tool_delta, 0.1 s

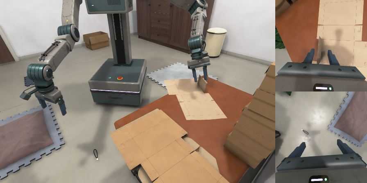R -438 455 521, -13 99 3, -94 -14 32, 110. L 354 436 723, 19 91 -38, -98 20 -2, 46. Camera 844, -3 58 82, 100 5 0

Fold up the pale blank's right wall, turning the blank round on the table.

R500500500 L501500498500500500500
